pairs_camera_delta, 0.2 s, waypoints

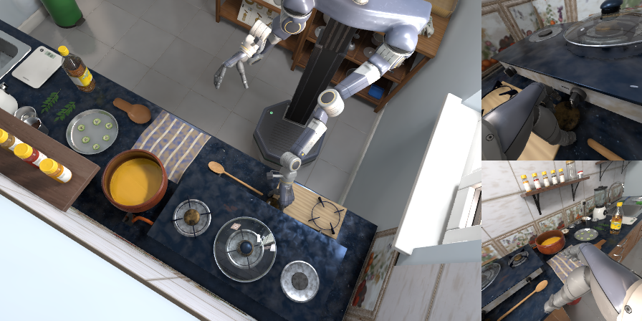R -36 -304 1237, -2 94 34, -99 4 -15, 96, tips 15 -12 123, 21 106 124, 4 106 125, -13 107 122, -28 104 102. L 151 200 1396, -41 45 79, -36 -88 31, 50, tips 15 -2 124, 15 -92 125, 6 -44 74, -9 -40 66, -21 -39 59. Base. Camera 1386, 7 -35 -93

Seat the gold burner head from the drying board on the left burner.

R: position x=+0 y=+0 z=+0 rotation rx=+0.0 ry=-0.1 rz=+0.0 | L: position x=-3 y=+4 z=+4 grip=+1 thumb thumb_x=+0 thumb_y=+0 thumb_z=+0 index index_x=+0 index_y=+0 index_z=+0 middle middle_x=+0 middle_y=+0 middle_z=+0 ring ring_x=+0 ring_y=+0 ring_z=+0 little little_x=+0 little_y=+0 little_z=+0
